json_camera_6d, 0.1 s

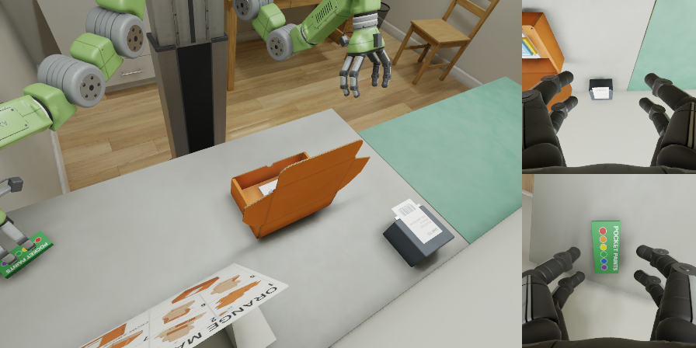R -536 140 611, -10 60 79, 80 52 -29, 69, tips 18 -43 147, 18 42 147, -18 42 147, -18 -42 146. L 293 -243 801, 18 87 45, 87 -35 34, 88, tips 18 52 146, 18 -52 146, -18 -51 147, -18 51 147. Base. Camera 1554, 11 -61 -78
{"right": {"position": [-0.536, 0.140, 0.611], "rotation": [0.584, -0.606, 0.539, 0.805, 0.518, -0.290], "gripper": 0.069, "thumb": [0.018, -0.043, 0.147], "index": [0.018, 0.042, 0.147], "middle": [-0.018, 0.042, 0.147], "ring": [-0.018, -0.042, 0.146]}, "left": {"position": [0.293, -0.243, 0.801], "rotation": [-0.454, -0.332, 0.827, 0.873, -0.353, 0.337], "gripper": 0.088, "thumb": [0.018, 0.052, 0.146], "index": [0.018, -0.052, 0.146], "middle": [-0.018, -0.051, 0.147], "ring": [-0.018, 0.051, 0.147]}, "base": [0.000, 0.000, 0.000]}

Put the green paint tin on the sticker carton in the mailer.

{"right": {"position": [-0.540, 0.142, 0.610], "rotation": [0.595, -0.589, 0.547, 0.796, 0.527, -0.298], "gripper": 0.070, "thumb": [0.018, -0.044, 0.147], "index": [0.018, 0.042, 0.147], "middle": [-0.018, 0.043, 0.147], "ring": [-0.018, -0.043, 0.146]}, "left": {"position": [0.293, -0.243, 0.800], "rotation": [-0.455, -0.332, 0.826, 0.872, -0.353, 0.338], "gripper": 0.088, "thumb": [0.018, 0.052, 0.146], "index": [0.018, -0.052, 0.146], "middle": [-0.018, -0.051, 0.146], "ring": [-0.018, 0.051, 0.147]}, "base": [0.000, 0.000, 0.000]}
